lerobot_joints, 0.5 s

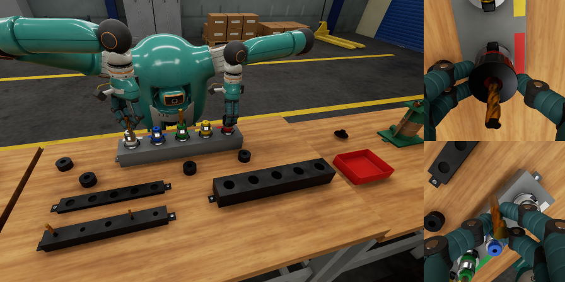R joints 136 69 -84 113 -62 95 28, 417 -147 195, 0 -6 -100, -70 -71 4, 0, tips 0 -8 145, 12 13 148, -12 2 144. L joints 123 83 -77 135 -68 87 -109, 350 190 125, 1 0 -100, -99 14 -1, 37, tips 0 28 144, 12 -27 146, -12 -26 146. Torso joints 407. Base. Camera 969 -61 549, -74 22 -63, 26 96 3
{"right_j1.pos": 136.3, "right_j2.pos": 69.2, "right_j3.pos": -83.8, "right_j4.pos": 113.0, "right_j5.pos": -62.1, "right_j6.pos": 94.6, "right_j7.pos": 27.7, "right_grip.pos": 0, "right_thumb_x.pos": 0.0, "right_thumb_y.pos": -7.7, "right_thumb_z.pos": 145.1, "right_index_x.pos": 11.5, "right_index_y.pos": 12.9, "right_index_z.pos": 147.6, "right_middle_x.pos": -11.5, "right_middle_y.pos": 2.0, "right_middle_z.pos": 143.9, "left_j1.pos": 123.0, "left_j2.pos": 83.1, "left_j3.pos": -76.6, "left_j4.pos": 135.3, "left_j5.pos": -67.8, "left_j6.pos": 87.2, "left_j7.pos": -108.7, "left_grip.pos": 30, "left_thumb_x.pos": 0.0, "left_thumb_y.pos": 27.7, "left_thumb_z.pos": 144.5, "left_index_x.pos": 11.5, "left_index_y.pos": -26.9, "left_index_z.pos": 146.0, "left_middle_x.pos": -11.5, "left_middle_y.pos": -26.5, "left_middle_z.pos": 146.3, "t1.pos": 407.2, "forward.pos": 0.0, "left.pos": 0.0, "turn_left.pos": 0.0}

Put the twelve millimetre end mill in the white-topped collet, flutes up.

{"right_j1.pos": 139.5, "right_j2.pos": 74.6, "right_j3.pos": -80.5, "right_j4.pos": 124.3, "right_j5.pos": -55.8, "right_j6.pos": 95.9, "right_j7.pos": 34.9, "right_grip.pos": 0, "right_thumb_x.pos": 0.0, "right_thumb_y.pos": 2.5, "right_thumb_z.pos": 140.4, "right_index_x.pos": 11.5, "right_index_y.pos": -1.6, "right_index_z.pos": 141.7, "right_middle_x.pos": -11.5, "right_middle_y.pos": -0.2, "right_middle_z.pos": 143.1, "left_j1.pos": 119.0, "left_j2.pos": 82.8, "left_j3.pos": -72.1, "left_j4.pos": 135.3, "left_j5.pos": -68.4, "left_j6.pos": 88.8, "left_j7.pos": -156.5, "left_grip.pos": 18, "left_thumb_x.pos": 0.0, "left_thumb_y.pos": -0.3, "left_thumb_z.pos": 133.2, "left_index_x.pos": 11.5, "left_index_y.pos": -5.0, "left_index_z.pos": 138.7, "left_middle_x.pos": -11.5, "left_middle_y.pos": -2.5, "left_middle_z.pos": 138.3, "t1.pos": 407.9, "forward.pos": -0.1, "left.pos": 0.1, "turn_left.pos": 0.0}
